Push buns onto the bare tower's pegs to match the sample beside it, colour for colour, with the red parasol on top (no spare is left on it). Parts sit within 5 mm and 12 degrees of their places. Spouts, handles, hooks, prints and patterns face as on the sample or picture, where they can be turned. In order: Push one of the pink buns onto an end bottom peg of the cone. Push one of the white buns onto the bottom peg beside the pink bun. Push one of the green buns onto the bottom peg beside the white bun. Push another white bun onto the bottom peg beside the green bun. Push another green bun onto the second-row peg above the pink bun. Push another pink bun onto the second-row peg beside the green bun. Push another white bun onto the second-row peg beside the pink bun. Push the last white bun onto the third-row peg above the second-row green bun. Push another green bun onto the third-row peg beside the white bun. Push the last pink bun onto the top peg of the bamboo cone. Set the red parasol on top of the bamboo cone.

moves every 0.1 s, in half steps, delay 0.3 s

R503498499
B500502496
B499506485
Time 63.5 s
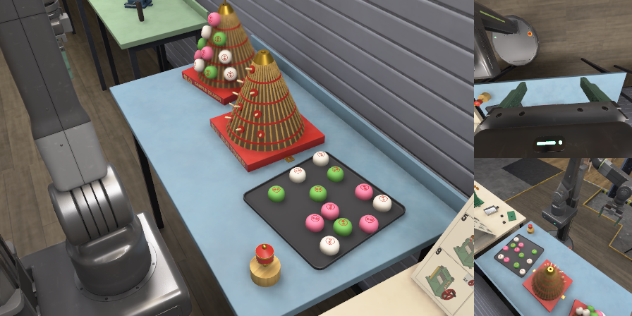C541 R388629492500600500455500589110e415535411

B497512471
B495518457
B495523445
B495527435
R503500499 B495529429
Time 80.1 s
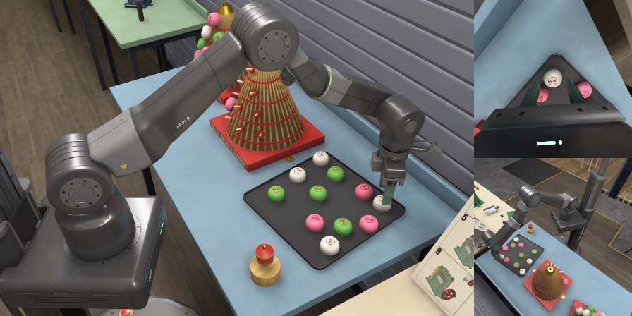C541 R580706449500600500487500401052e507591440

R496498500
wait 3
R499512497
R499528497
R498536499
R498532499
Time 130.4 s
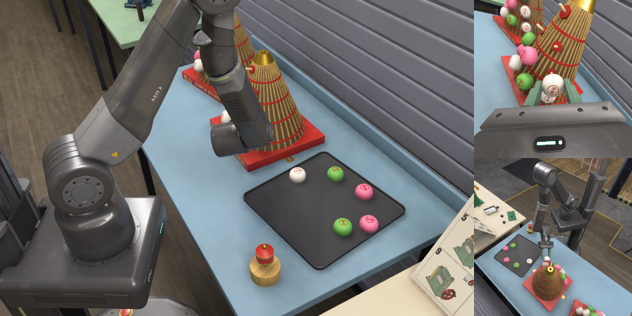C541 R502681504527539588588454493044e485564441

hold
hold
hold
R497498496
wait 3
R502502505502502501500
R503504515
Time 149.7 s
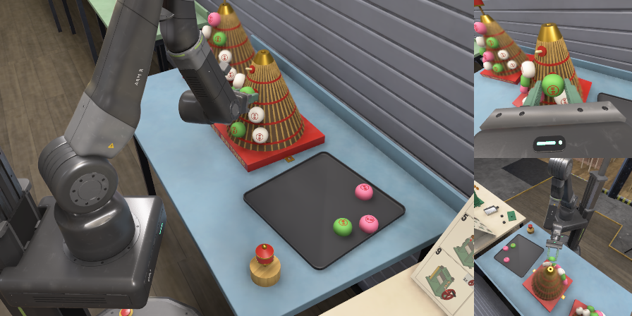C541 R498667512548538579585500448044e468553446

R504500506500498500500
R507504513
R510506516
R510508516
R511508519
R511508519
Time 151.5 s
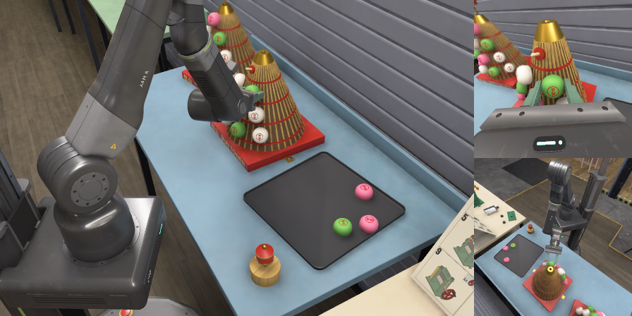C541 R502670519548538579586500448044e470557451

R496498494
R492492485
R487488473498498499500
R492490453489492499500
R507498438479486501500
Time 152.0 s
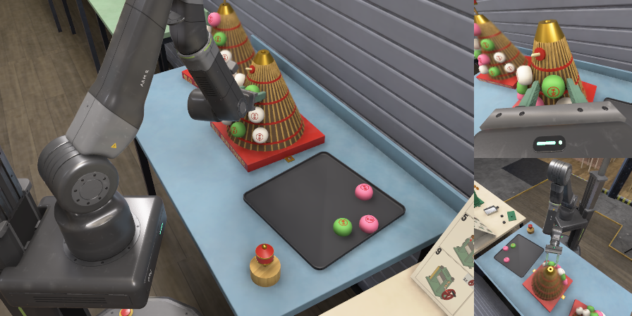C541 R502670519548538579586500448055e470556450

R533516427468480501500
R557534424461478502500
R579546426461478502500
R590552429463480501500
R596556435465482502500
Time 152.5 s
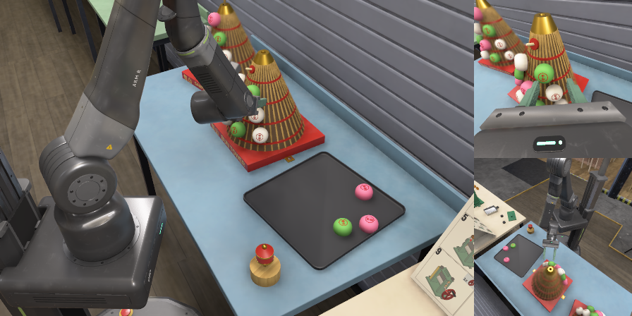C541 R505671504538552577591492460055e467550437

R597556438464484504500
R599556439465484507500
R601554439464484509500
R601554439461482509500
R600550441457482509500
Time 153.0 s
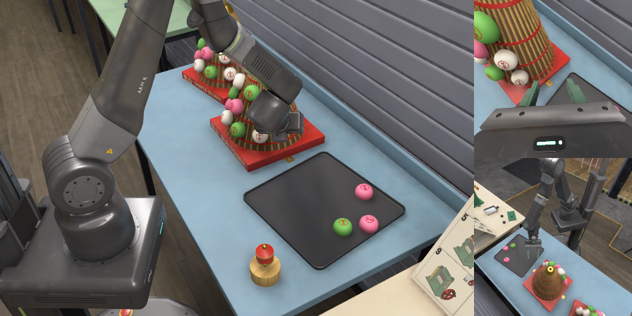C541 R529685486523575562597486481055e478557437

R599546439452484511500
R597542438447484511500
R587536441448484509500
R573530450452488507500
R547524466464492504500
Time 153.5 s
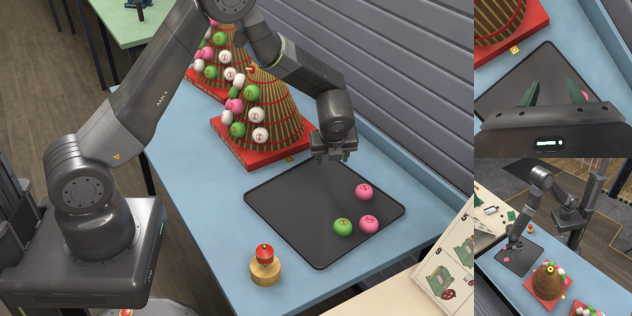C541 R556698470506595531600493501055e494573442

R526520480479494502500
R509512491
R500504496497500501500
hold
hold
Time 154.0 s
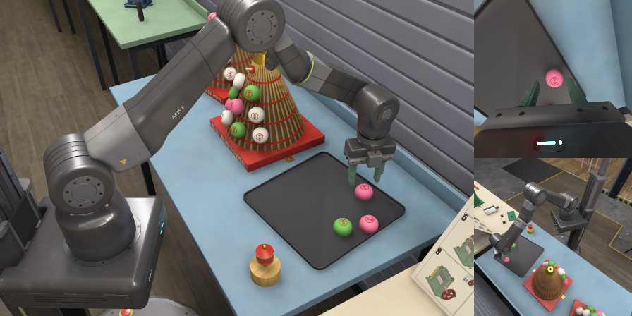C541 R571705460500600500599500512055e501586446

R497516501
R497530501501500498500
R498536499
R498532499
R498526499
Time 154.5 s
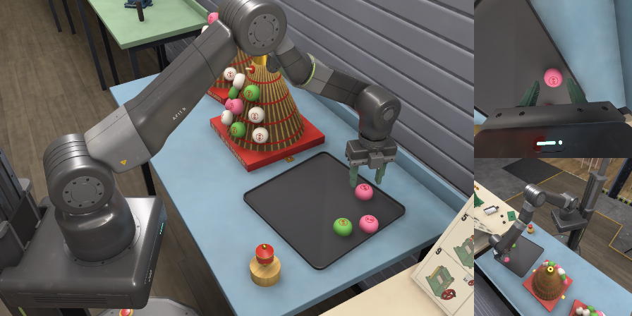C541 R571708460499600500599501511055e502588447

R498516499
R498506499
R499500497
R499498497500500500486
hold
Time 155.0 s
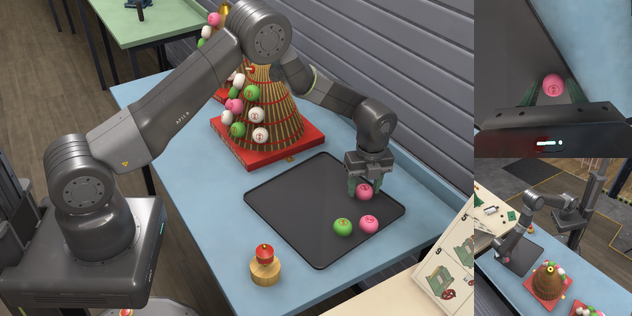C541 R571715460500600500599500511055e504592448

R498500499
hold
hold
hold
hold
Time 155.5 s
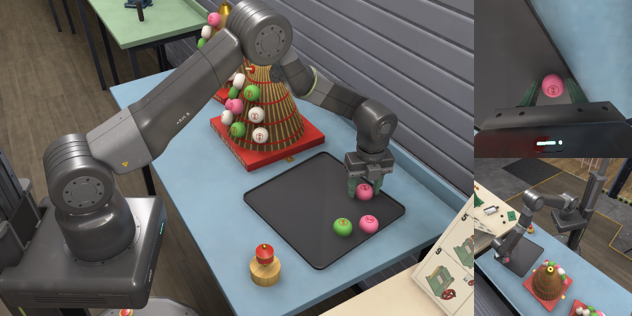C541 R571715460500600500599500511044e504592448

R496498498500500500496
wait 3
R498482499501500498490
R497464501
R484442514506504496500
R465428529513510493500
R442420547523520487500
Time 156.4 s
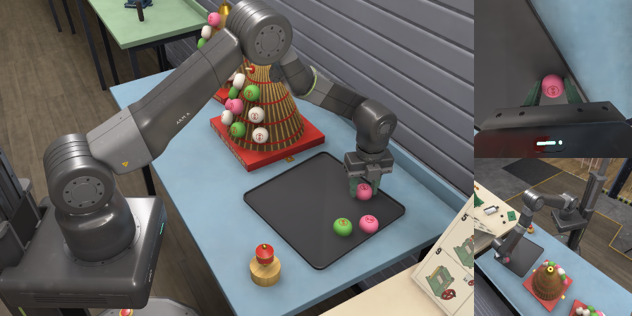C541 R571713460500600500599500511044e503590448

R425424563531526484500
R415428569536530483500
R412432567537532481500
R409432563537534481500
R409432563539534482500
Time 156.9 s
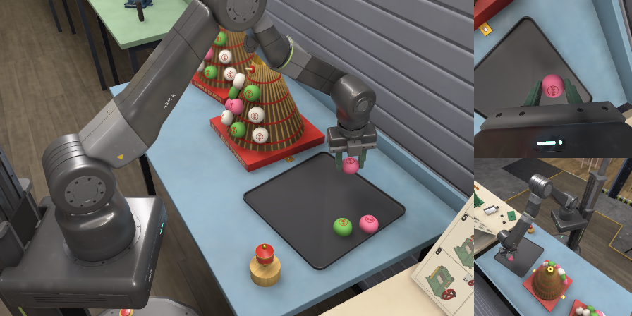C541 R557694472512598518599488494044e486567447

R408430561540532480500
R408430556540532480500
R408430556541532481500
R409430559541532481500
R409434563539532482500
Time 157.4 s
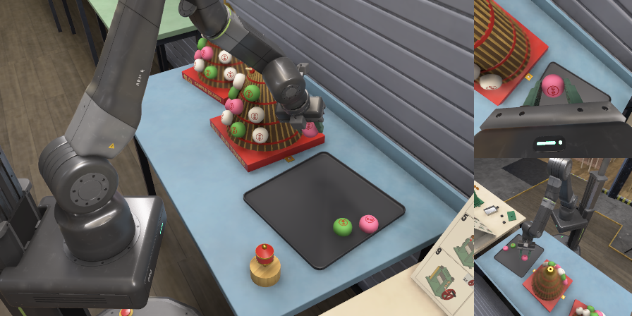C541 R533676490539582542588479458044e460549445

R409438568538532483500
R412448571537532485500
R415456573535534484500
R428468571530532486500
R442478565525528490500
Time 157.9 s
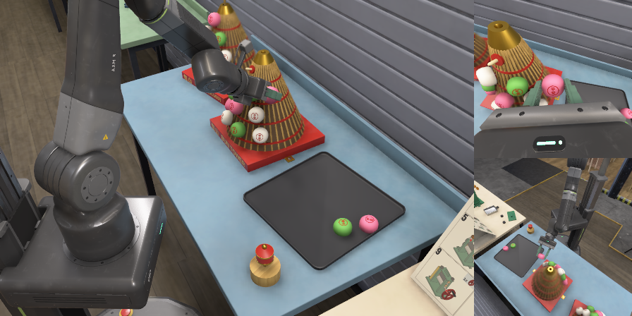C541 R509660507566556550567486428044e439542448

R466488548518520496500
R487496529511514497500
R498500513
hold
R501498498
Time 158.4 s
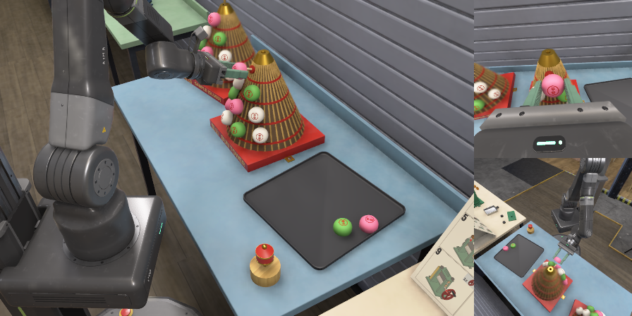C541 R494653523582539542546499411044e430546460

hold
hold
hold
R504500497
hold
hold
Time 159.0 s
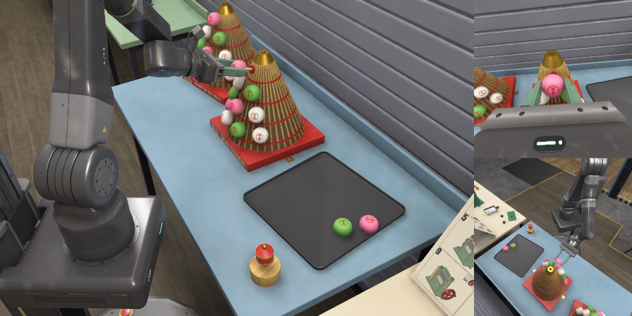C541 R494654524583538541545499411044e430547460

hold
R508500502502500501500
R516504504
R521506507502500501500
R520506508
R520506508
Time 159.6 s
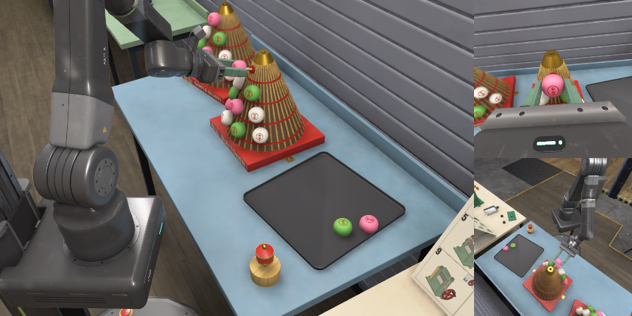C541 R495654525583538542545500411044e431547461

R520510508
R524512510
R520510508
R513506505
hold
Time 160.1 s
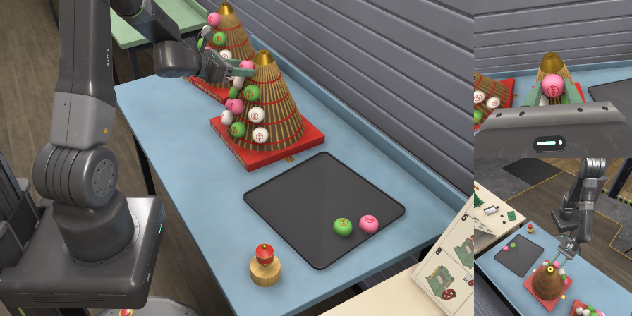C541 R500656527583537542545501411044e434550464

hold
R504502500
R501500498500500500511
hold
hold
R499498497
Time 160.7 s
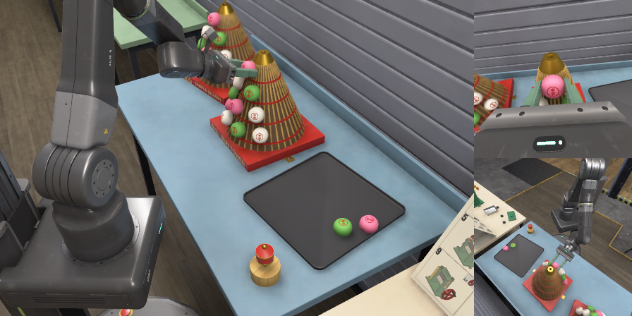C541 R501656528583537542545501411044e435550464

R496496495
R485492490
R473488479
R463488454495496506500
R463494423486492511500
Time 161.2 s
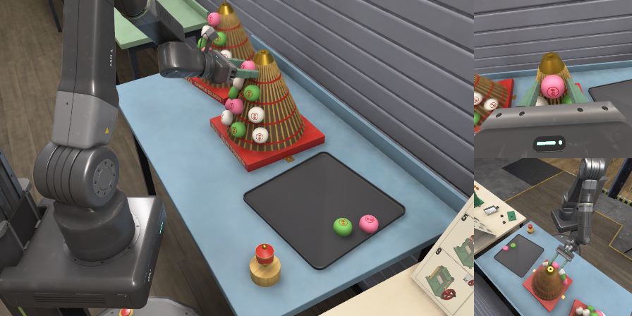C541 R501656527583538542545501411055e434549464

R480510395478482516500
R495530378472472519500
R510542372467468521500
R516548373465466520500
R518550372463466519500
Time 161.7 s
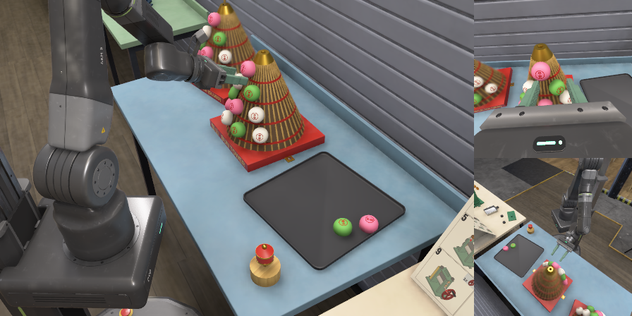C541 R493656509575550544554495416055e432540446

R519550371463468519500
R519546371463470519500
R519544371463472519500
R519542368461472518500
R519542363461474518500
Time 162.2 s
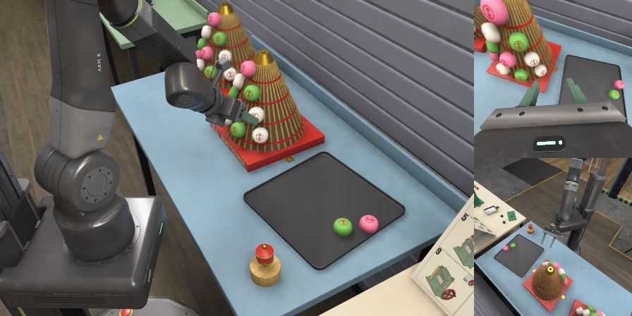C541 R498669475549576543579483441055e439537431

R518538361461474518500
R516534360462474521500
R513530361466474523500
R511530361468476522500
R509528370474478520500
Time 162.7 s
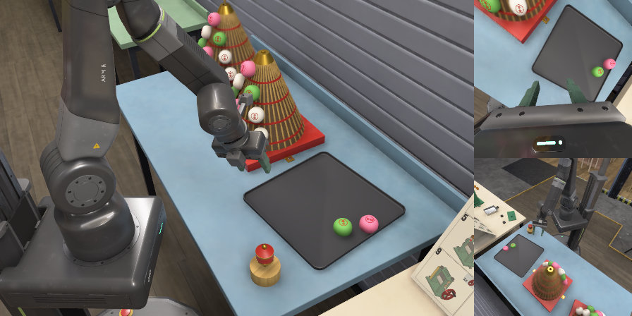C541 R502679440524594523594483470055e450539423

R508524385479482519500
R506522418485488512500
R504520453489492508500
R504512479
hold
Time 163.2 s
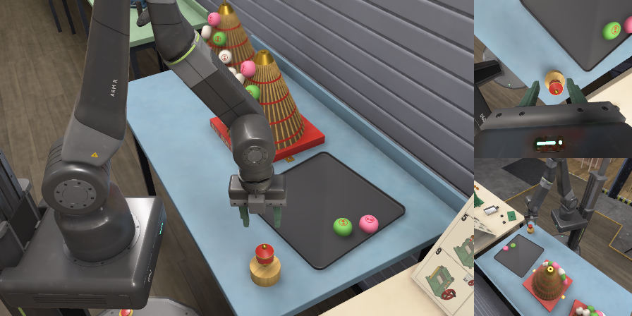C541 R503686406502600503600498492055e465544414

R500500500
hold
hold
hold
hold
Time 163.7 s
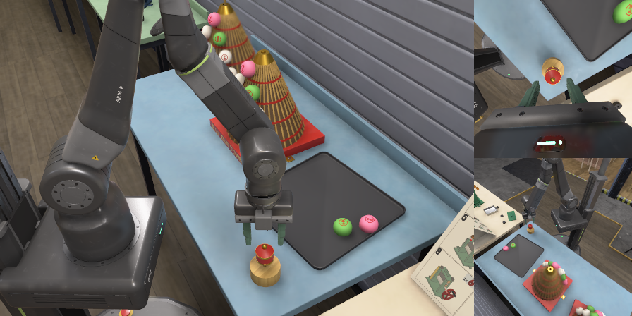C541 R504688401500600500600500494055e468545414

R496498503
hold
hold
R500500500
hold
R498510499
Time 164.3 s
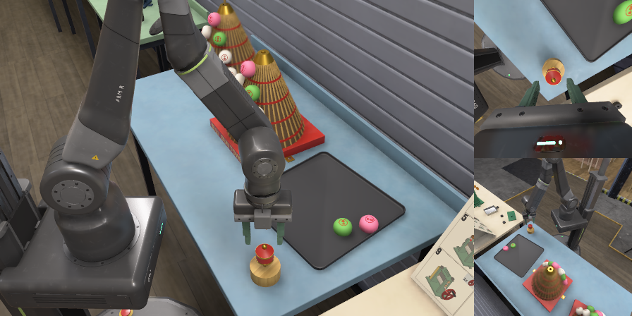C541 R503688402500600500600500494055e467545414

R498528499
R498544499501498498500
R498550499
R498548499
R498544499
R497536501
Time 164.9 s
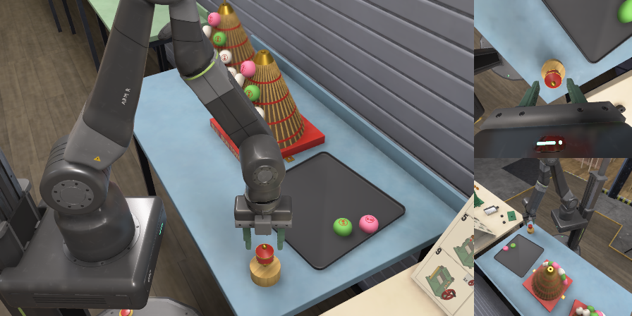C541 R504695402500600500600500495055e476550415

R497524501
R498512499
R500504500
hold
hold
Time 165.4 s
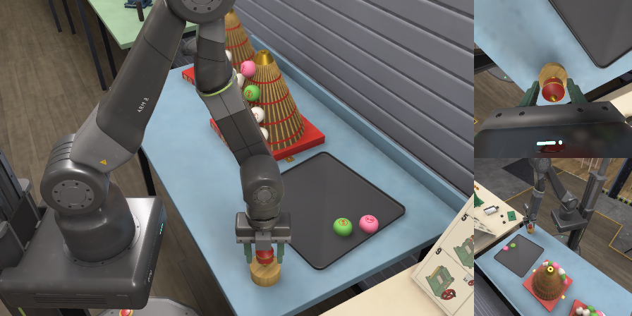C541 R503705402500600500600500495055e484557416

R498500499500500500480
hold
hold
hold
hold
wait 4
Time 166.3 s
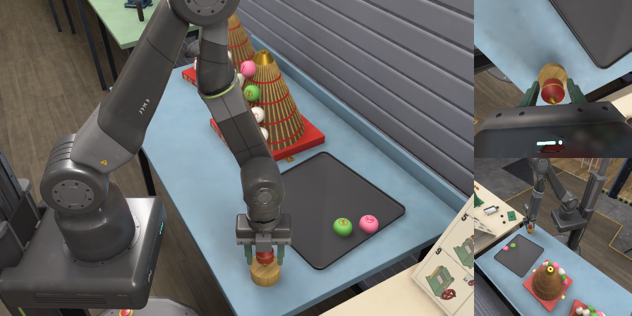C541 R504705402500600500600500495055e485557416

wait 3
R498484499500500500490
R497462501
R497434505
R498412517
R499404546
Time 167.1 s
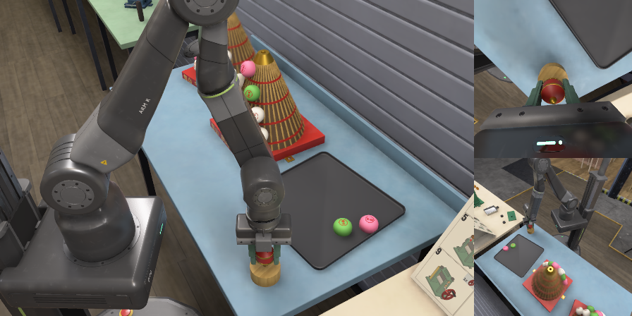C541 R504703402500600500600500495039e481554415

R501408577
R502418600500498500500
R501428611
R501436615502498501500
R504440619
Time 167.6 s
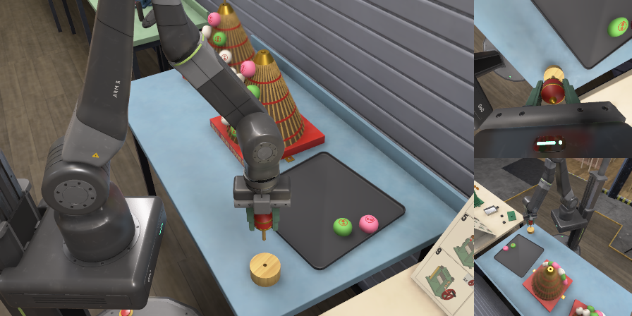C541 R504680414501600500600499495038e456540420

R505444622
R504446623
R504448623502502501500
R506450624
R508450625502502501500
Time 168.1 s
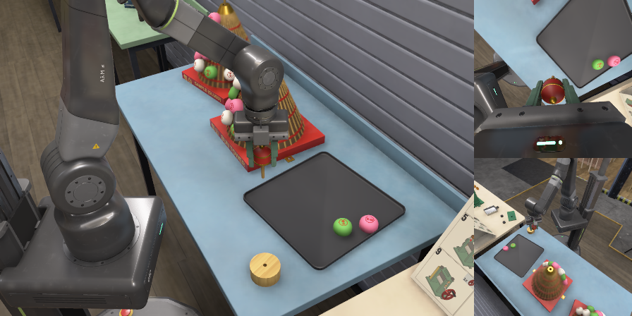C541 R505664445500600500600500496038e444537427

R506450624
R506450624
R507450623
R508450621
R508450621
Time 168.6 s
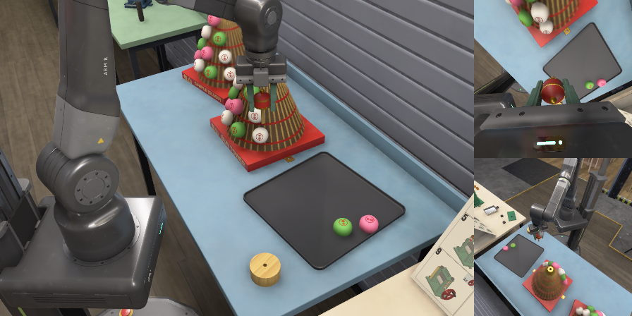C541 R507650479500600500600500495038e443540437

R505450622500498500500
R506454620
R505462613
R503474598
R502490571503502499500
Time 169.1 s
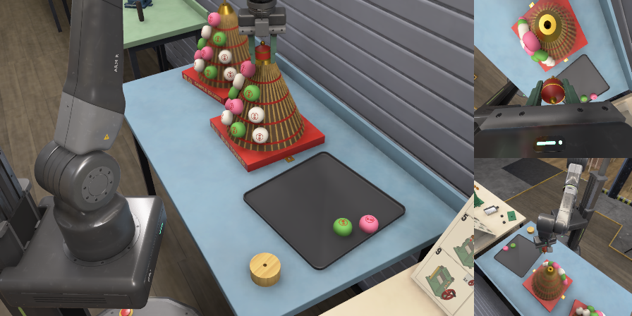C541 R509637512500600499600500496038e447547453

R500502540
R499504515
hold
hold
hold
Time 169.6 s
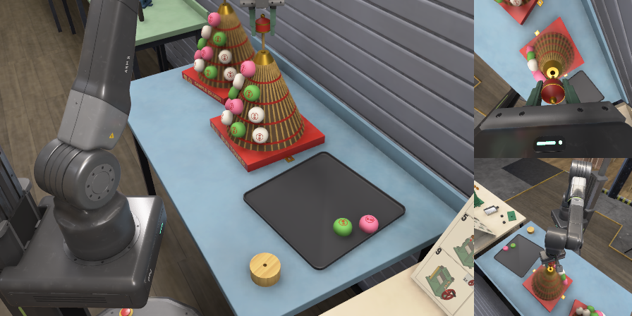C541 R510633532500600500600500495038e450554464

hold
hold
R498498495
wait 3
R499506497
R499516497
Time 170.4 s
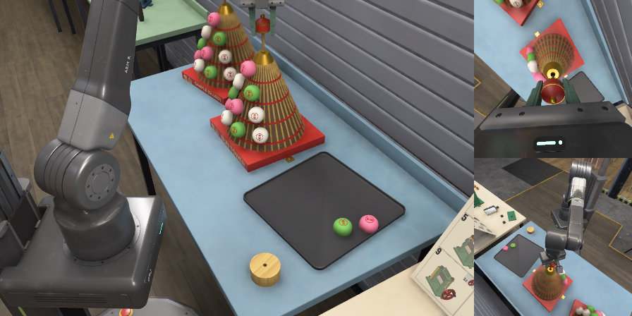C541 R510633532500600500600500495038e450554464

R499520497499502502500
R499522497
R499526497500500500500
R499528497
R499526497
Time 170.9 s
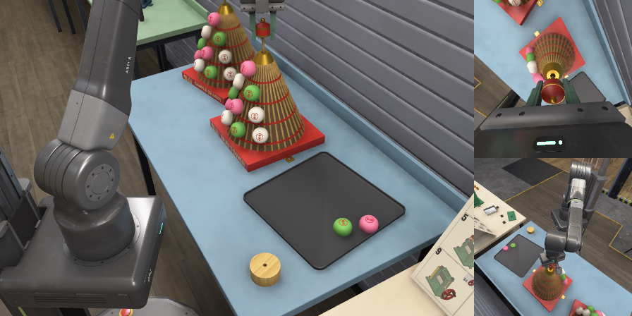C541 R510637532499600500600501494038e451555465

R499522497
R499512497
hold
hold
R499504497
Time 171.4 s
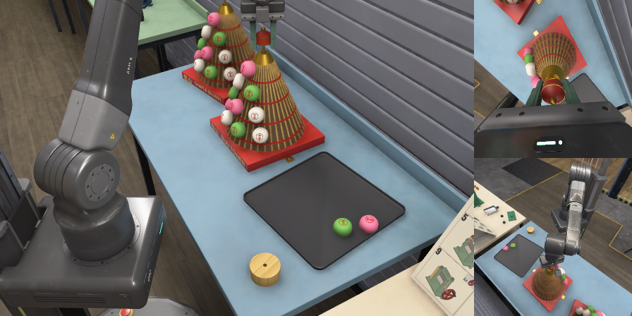C541 R510642532500600500600500494038e451556466

R499498497500500500523
hold
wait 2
R498494499500500500494
R498482499
R499464497
